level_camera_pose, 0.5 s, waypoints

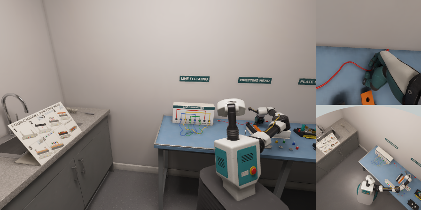R 973 746 1448, -12 99 12, 70 0 71, 10, tips 17 29 106, 18 65 108, 6 43 74, -10 41 65, -21 39 59. Base. Camera 746, 0 34 94, 100 0 0
R743686612488599512570500571010t500500500i500500500m500500500r500500500l500500500 B500500500

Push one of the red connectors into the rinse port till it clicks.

R743677612488599512570500571010i499499500r500499500
